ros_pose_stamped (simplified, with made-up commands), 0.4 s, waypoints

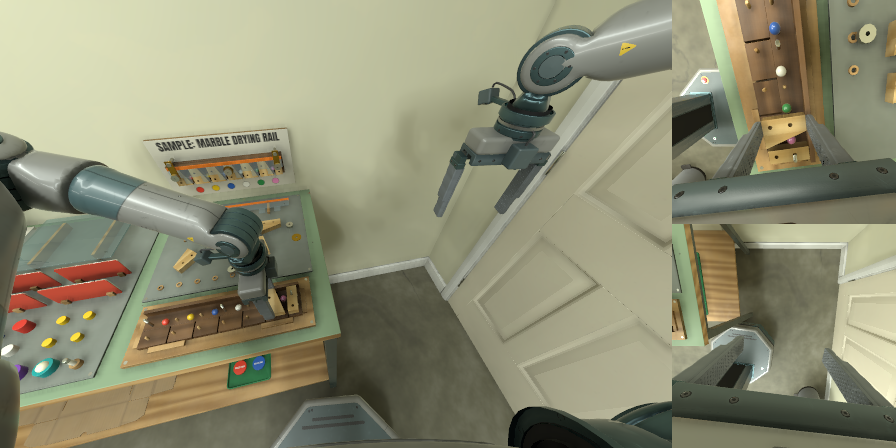R 474 -322 277, 0 0 -100, 0 -100 0, 128. L 410 147 49, 0 0 -100, 99 14 0, 69. Base. Camera 136 -7 598, 70 -5 -72, -7 -100 0
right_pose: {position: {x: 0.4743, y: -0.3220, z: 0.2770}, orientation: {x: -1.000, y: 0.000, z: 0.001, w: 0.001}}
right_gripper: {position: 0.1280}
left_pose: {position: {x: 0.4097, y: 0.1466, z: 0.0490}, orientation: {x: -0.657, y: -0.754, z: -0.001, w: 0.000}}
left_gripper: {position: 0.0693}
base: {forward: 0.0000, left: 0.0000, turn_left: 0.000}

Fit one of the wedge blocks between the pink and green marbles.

right_pose: {position: {x: 0.4742, y: -0.3222, z: 0.2770}, orientation: {x: -1.000, y: 0.000, z: 0.001, w: 0.000}}
left_pose: {position: {x: 0.4097, y: 0.1472, z: 0.0494}, orientation: {x: -0.654, y: -0.757, z: -0.001, w: 0.001}}
left_gripper: {position: 0.0823}
base: {forward: 0.0001, left: -0.0002, turn_left: 0.000}
